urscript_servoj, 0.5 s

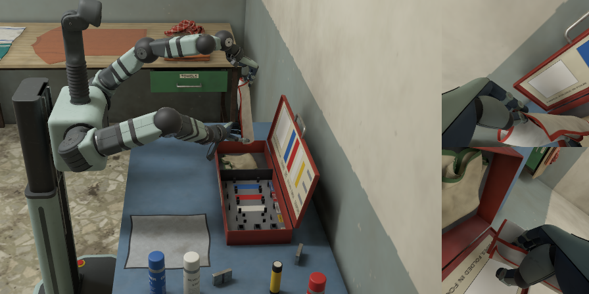R joints 116 7 45 93 -6 33 -128, 638 78 149, 95 0 -31, 0 100 0, 34, tips 13 16 104, 17 62 105, 3 62 105, -11 63 102. L joints 140 -13 20 42 52 -52 -11, 643 109 355, 4 1 -100, -94 -34 -4, 0, tips 10 -31 105, 19 -37 104, 3 -41 107, -11 -38 102. Torso joints 661. Base. Camera 382 -1614 1132, 8 85 -52, 100 -8 3
servoj([2.0205, 0.1212, 0.7827, 1.6175, -0.1009, 0.5743, -2.2300]) # right
rq_move(148) # right
set_thumb([0.013, 0.016, 0.104]) # right
set_index([0.017, 0.062, 0.105]) # right
set_middle([0.003, 0.062, 0.105]) # right
set_ring([-0.011, 0.063, 0.102]) # right
servoj([2.4479, -0.2285, 0.3559, 0.7377, 0.9127, -0.9138, -0.1907]) # left
rq_move(255) # left
set_thumb([0.010, -0.031, 0.105]) # left
set_index([0.019, -0.037, 0.104]) # left
set_middle([0.003, -0.041, 0.107]) # left
set_ring([-0.011, -0.038, 0.102]) # left
set_torso([0.661])
set_base([0.000, 0.000, 0.0000])

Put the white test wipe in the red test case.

rq_move(197) # right
set_thumb([0.013, 0.023, 0.104]) # right
set_index([0.017, 0.053, 0.105]) # right
set_middle([0.003, 0.053, 0.105]) # right
set_ring([-0.011, 0.051, 0.102]) # right
set_thumb([0.014, -0.047, 0.100]) # left
set_index([0.017, -0.032, 0.102]) # left
set_middle([0.004, -0.034, 0.104]) # left
